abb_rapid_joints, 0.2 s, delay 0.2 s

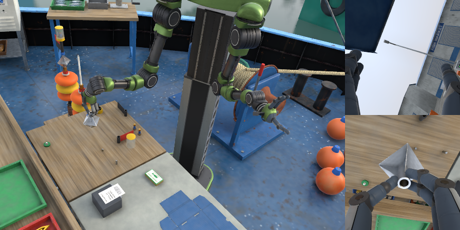R joints 21 13 97 -39 -96 -113, 500 -452 1078, 0 0 -100, 12 99 0, 9, tips 0 -14 144, 12 13 146, -12 12 146. L joints 44 -20 141 1 -35 -1, 403 524 1431, 59 55 58, 43 40 -81, 126, tips 0 75 145, 12 -74 147, -12 -74 147. Torso joints 838. Base. Camera 1539 445 2178, -73 -28 -63, -43 90 10
T_ROB_R: MoveAbsJ [20.7,12.8,96.8,-38.8,-96.2,-112.8], vmax, fine, tool0;
T_ROB_R: g_MoveTo 9.2;
T_ROB_R: Set_thumb [0.0,-13.6,144.3];
T_ROB_R: Set_index [11.5,13.1,145.8];
T_ROB_R: Set_middle [-11.5,12.3,146.3];
T_ROB_L: MoveAbsJ [43.6,-20.3,141.0,1.0,-34.8,-0.9], vmax, fine, tool0;
T_ROB_L: g_MoveTo 126.1;
T_ROB_L: Set_thumb [0.0,75.2,145.4];
T_ROB_L: Set_index [11.5,-74.1,146.5];
T_ROB_L: Set_middle [-11.5,-74.1,146.5];
Set_torso [838.2];
Set_base [0.0,0.0,0.0];

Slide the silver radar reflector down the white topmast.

T_ROB_R: MoveAbsJ [20.8,12.8,96.8,-38.7,-96.2,-112.8], vmax, fine, tool0;
T_ROB_R: g_MoveTo 0.0;
T_ROB_R: Set_thumb [0.0,-0.3,139.1];
T_ROB_R: Set_index [11.5,1.4,141.0];
T_ROB_R: Set_middle [-11.5,-0.5,141.3];
T_ROB_L: MoveAbsJ [43.5,-20.3,141.0,0.8,-34.8,-0.7], vmax, fine, tool0;
Set_base [2.9,0.0,-8.2];
